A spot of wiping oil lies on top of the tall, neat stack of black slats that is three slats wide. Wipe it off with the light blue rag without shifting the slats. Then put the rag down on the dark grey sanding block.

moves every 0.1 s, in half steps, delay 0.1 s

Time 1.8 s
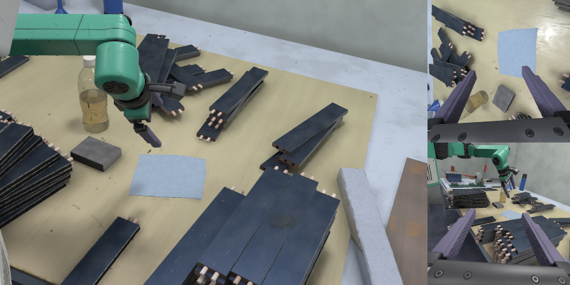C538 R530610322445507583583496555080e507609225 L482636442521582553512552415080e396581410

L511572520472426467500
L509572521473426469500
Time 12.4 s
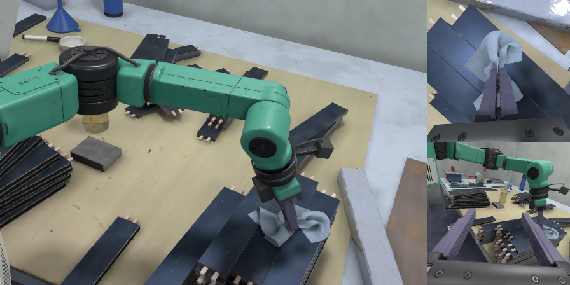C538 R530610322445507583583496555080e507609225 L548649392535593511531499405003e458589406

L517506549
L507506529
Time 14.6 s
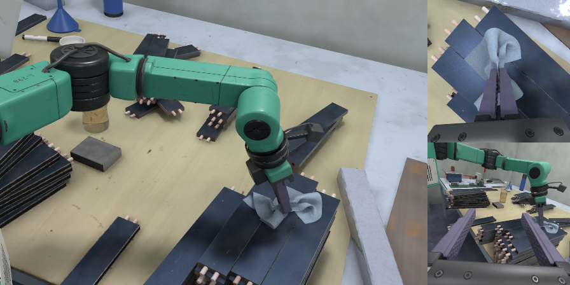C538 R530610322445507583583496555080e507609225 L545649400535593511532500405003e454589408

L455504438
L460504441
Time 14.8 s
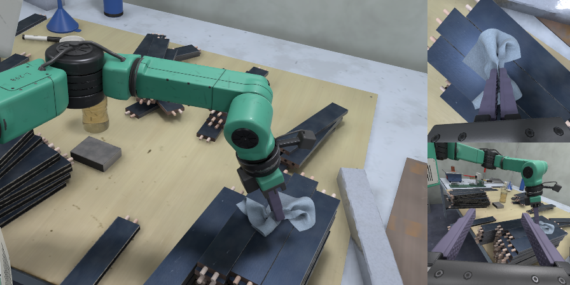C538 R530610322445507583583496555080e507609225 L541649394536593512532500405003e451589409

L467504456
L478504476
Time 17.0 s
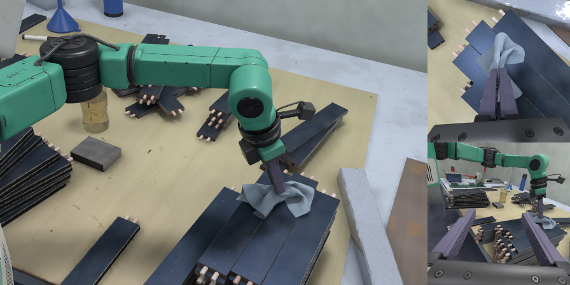C538 R530610322445507583583496555080e507609225 L541641407535593513536499407003e449587411

L441446536498464498500
L434462542498462498500
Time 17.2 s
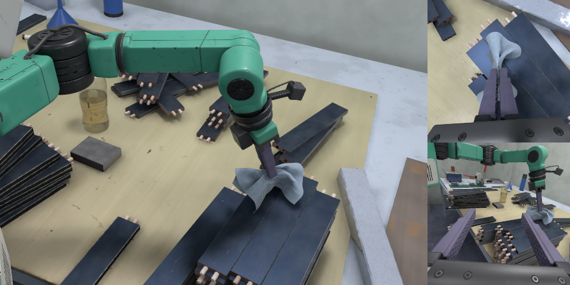C538 R530610322445507583583496555080e507609225 L536634410534593516547498412003e446585412

L430474545498460498500
L427482547500460498500
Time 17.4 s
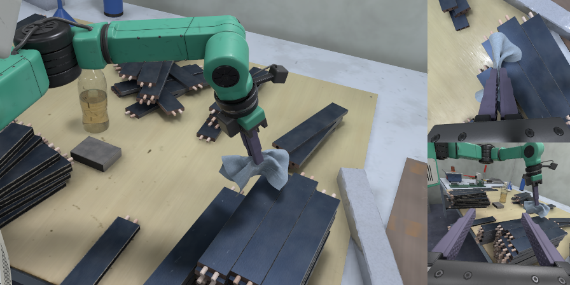C538 R530610322445507583583496555080e507609225 L529630415532592520559497419003e440583414

L425486548500462498500
L424490546498462498500
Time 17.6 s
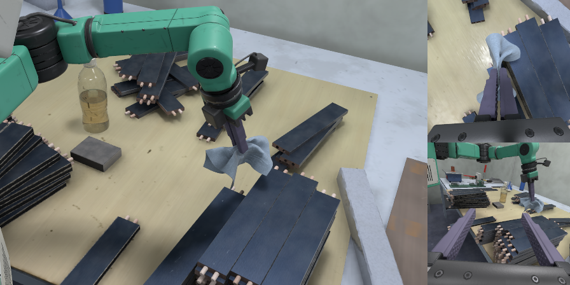C538 R530610322445507583583496555080e507609225 L521629420530592524570496429003e434583415

L424494546498460498500
L422498546498460498500
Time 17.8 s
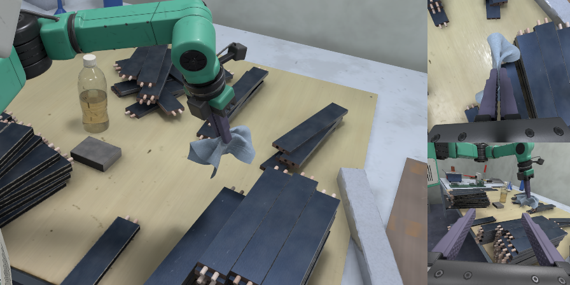C538 R530610322445507583583496555080e507609225 L513628425528592528579494439003e427582416

L424498546500462498500
L424498546500462498500
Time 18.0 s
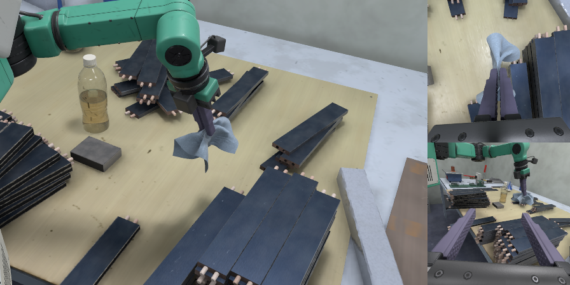C538 R530610322445507583583496555080e507609225 L505628430524592531587493451003e421582416

L424498546498462498500
L424500544498462498500
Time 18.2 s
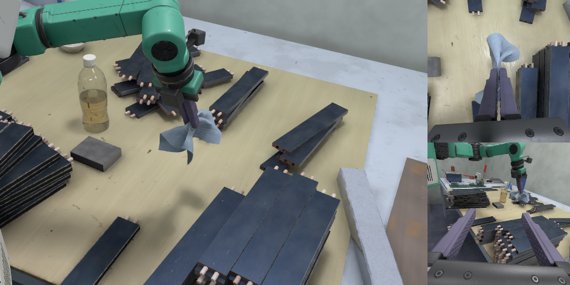C538 R530610322445507583583496555080e507609225 L497628435521592534593492464003e415582416

L424500544500462498500
L424498544500460498500
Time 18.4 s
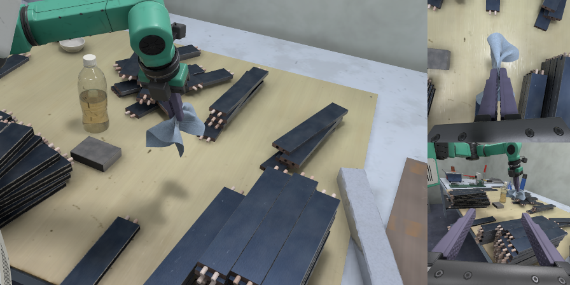C538 R530610322445507583583496555080e507609225 L490628440517592535597491477003e409582415

L422498544498460498500
L422500544498462498500
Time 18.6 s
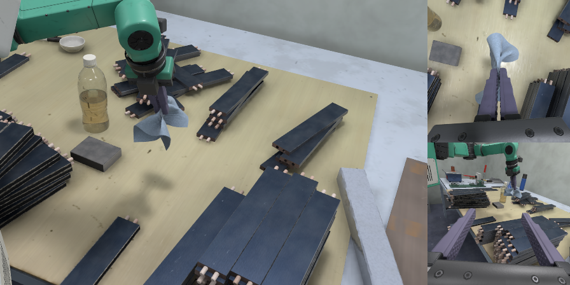C538 R530610322445507583583496555080e507609226 L481628445512592537599490492003e404582413

L424502544500462498500
L426508544499462496500
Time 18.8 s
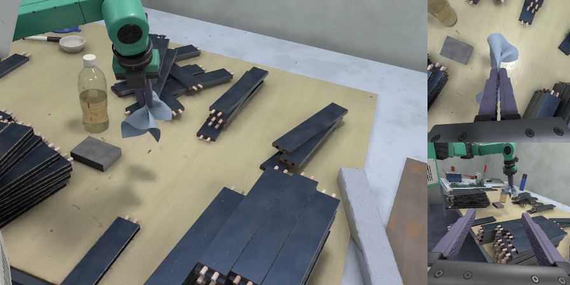C538 R530610322445507583583496555080e507609225 L473628450508592537599489506003e400581412

L425514542499462496500
L427522541500462498500e475506489
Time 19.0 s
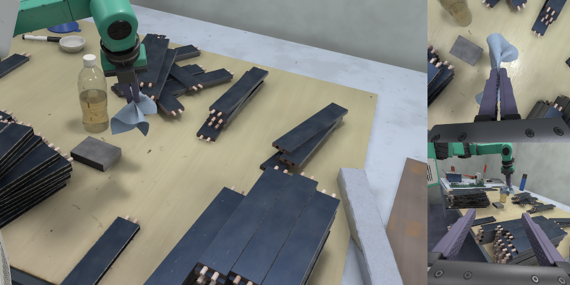C538 R530610322445507583583496555080e507609226 L466629455504592538597487520003e396581410

L431530538500462498500
L436542535498460498500
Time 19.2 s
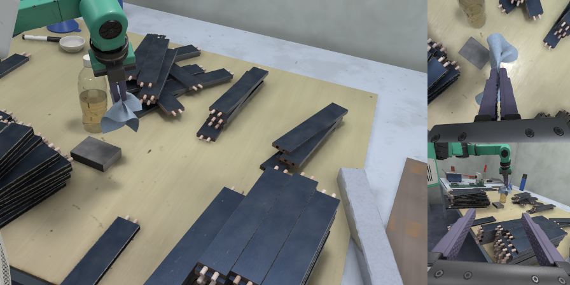C538 R530610322445507583583496555080e507610226 L458632459500593538593487534003e393581408

L440552532498460498500
L449560526500462498500
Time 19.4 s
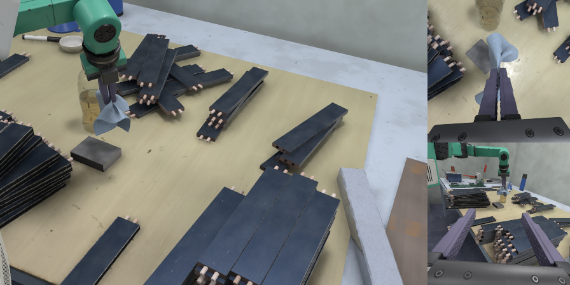C538 R530610322445507583583496555080e507610226 L451637463495593536587487547003e391582407

L455568520500462498500
L467572516499462496500
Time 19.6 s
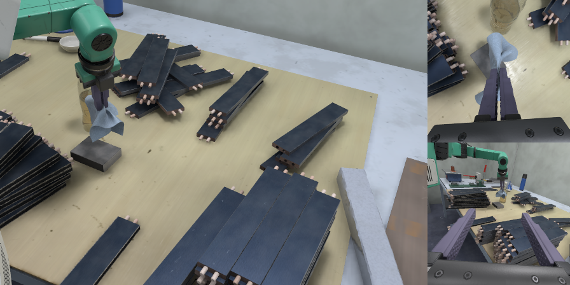C538 R530610322445507583583496555080e507610226 L446644466490593535580486559003e391582407

L474576512499464496500
L483580506500476498500
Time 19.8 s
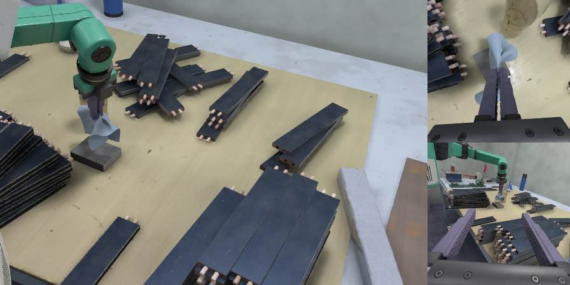C538 R530610322445507583583496555080e507610226 L443652468487594533570486570003e392582408

L488580503500486500500
L494568499
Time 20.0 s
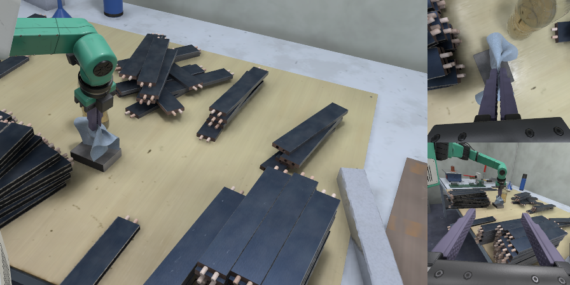C538 R530610322445507583583496555080e507610226 L441661469484594531565486575003e394583409

L498556498
L500540498
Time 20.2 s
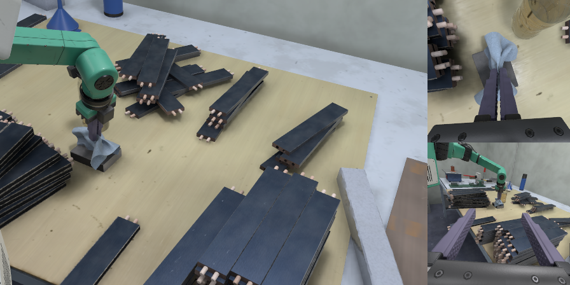C538 R530610322445507583583496555080e507610226 L441668469484594531563486576003e397584410

L500526498
L497512497
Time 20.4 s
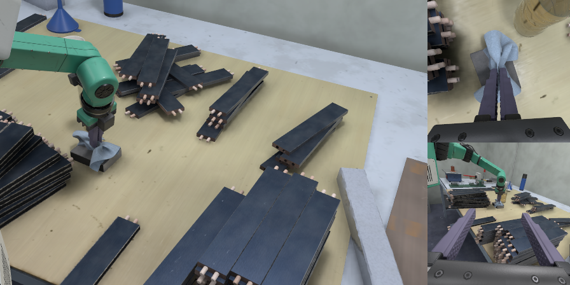C538 R530610322445507583583496555080e507610225 L441673469484594531563486576003e398584411

hold
L500498498
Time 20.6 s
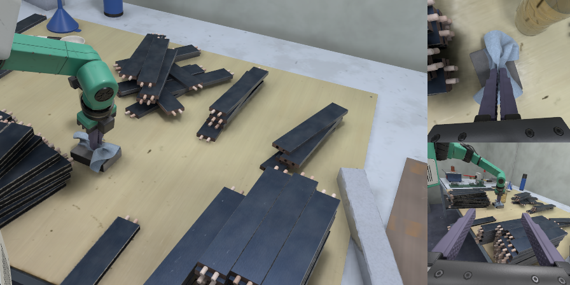C538 R530610322445507583583496555080e507610225 L441674469484594531563486576003e399585411

hold
hold
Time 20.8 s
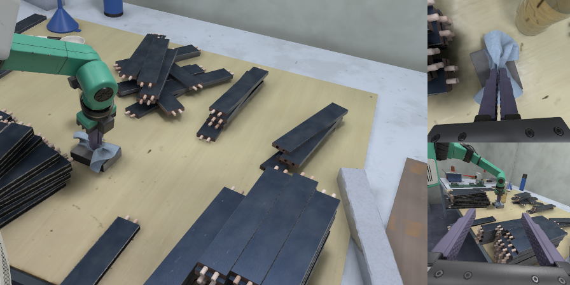C538 R530610322445507583583496555080e507610225 L441674469484594531563486576003e399585411

L500498498500500500537
hold
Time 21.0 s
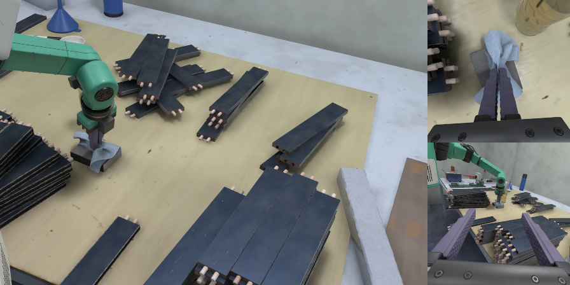C538 R530610322445507583583496555080e507610226 L441674469484594531563486576003e399585411

hold
hold
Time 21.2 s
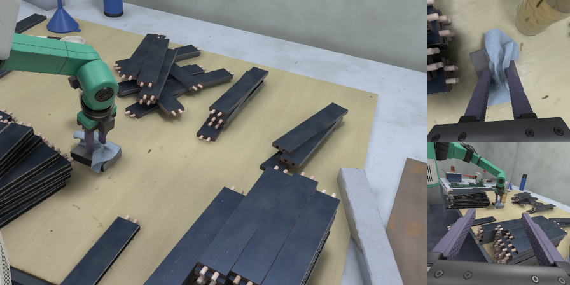C538 R530610322445507583583496555080e507610226 L441674469484594531564486576039e399585411

L498496498500500500516
L499488496
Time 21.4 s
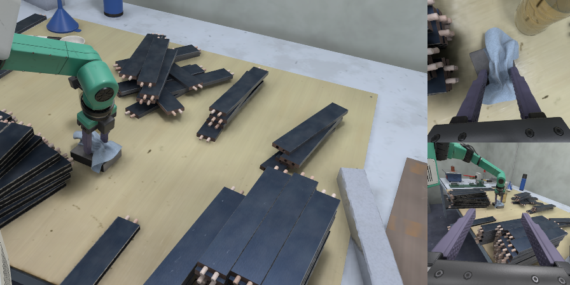C538 R530610322445507583583496555080e507610226 L441674469484594531564486576054e399585411

L502478491502500498524
L505462487
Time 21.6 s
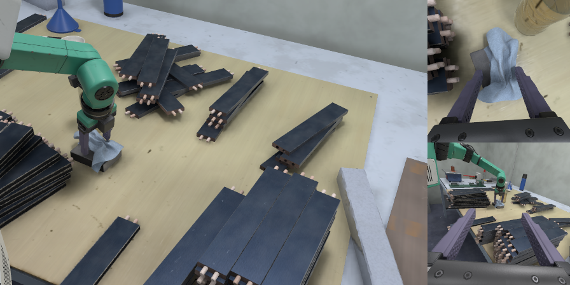C538 R530610322445507583583496555080e507610226 L441672468484594531564486576071e399584411

L508446480500500500500
L511430475
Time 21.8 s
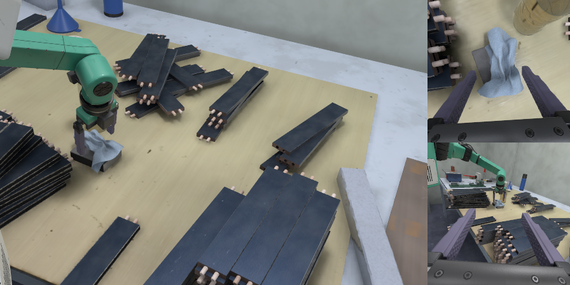C538 R530610322445507583583496555080e507610226 L442668467485594532563485576080e397584410

Re500498502 L512420473e479498490
L514416470
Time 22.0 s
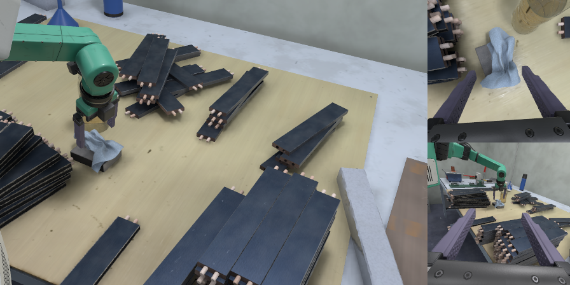C538 R530610322445507583583496555080e507610226 L443660464485594532564485576080e394582409

L514416470
L510426473
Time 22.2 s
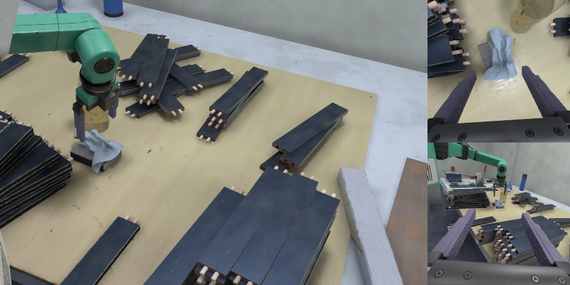C538 R530610322445507583583496555080e507609226 L445651461485594532564485576080e392582408

L509438477
L503464487
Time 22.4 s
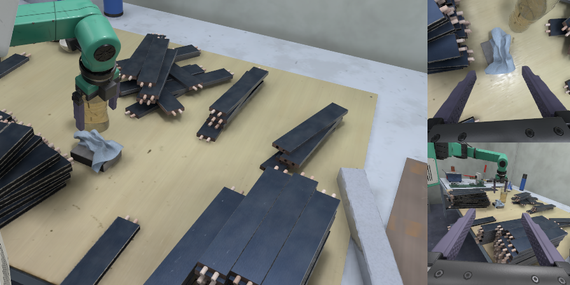C538 R530610322445507583583496555080e507609226 L446644459485594532564485576080e391582407

L501486494
hold
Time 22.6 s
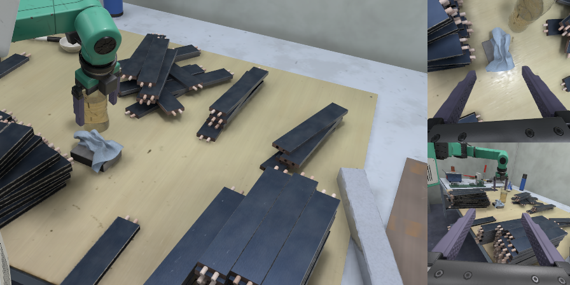C538 R530610322445507583583496555080e507609226 L446641458485594531564485576080e391582407

hold
hold
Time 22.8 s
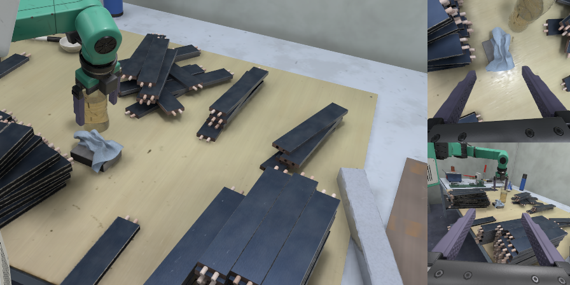C538 R530610322445507583583496555080e507609226 L446641458484594531563485576080e391582407

hold
hold
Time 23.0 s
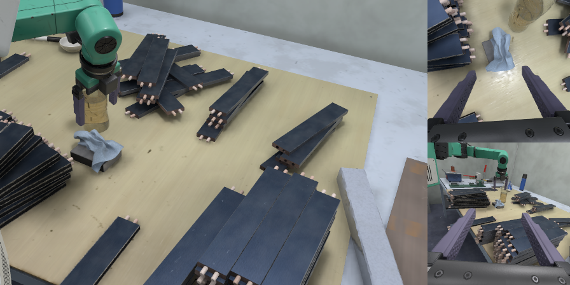C538 R530610322445507583583496555080e507609226 L446641458484594531563485576080e391582407

L499498496
hold
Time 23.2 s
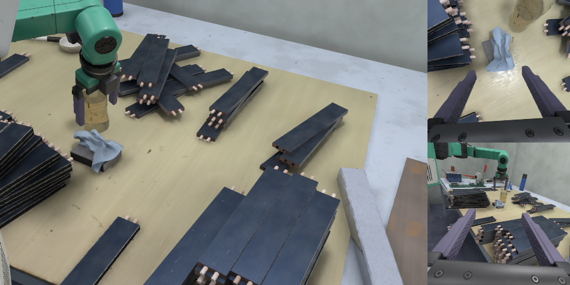C538 R530610322445507583583496555080e507609226 L446641458484594531563485576080e391582407

hold
hold
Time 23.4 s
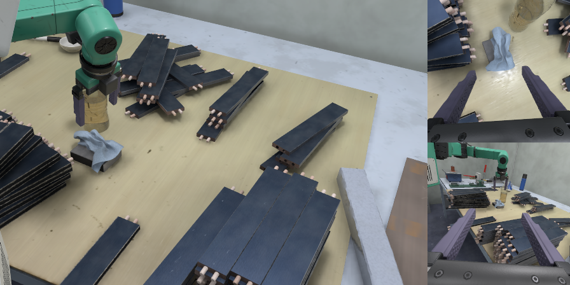C538 R530610322445507583583496555080e507609226 L447641457484594531564485576080e391582407

hold
hold
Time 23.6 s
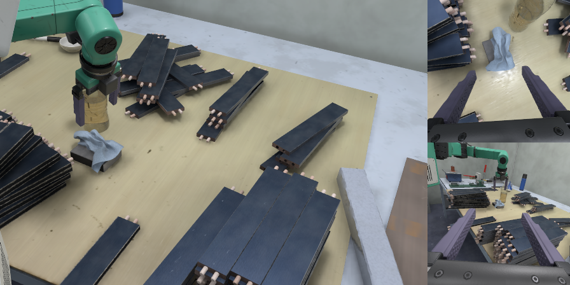C538 R530610322445507583583496555080e507609226 L446641457484594531563485576080e391582407

hold
hold
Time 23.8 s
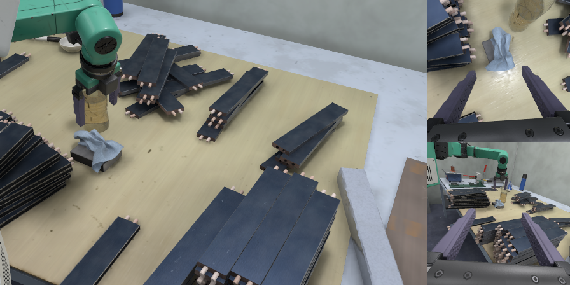C538 R530610322445507583583496555080e507609226 L446641457484594531563485576080e391582407

hold
hold
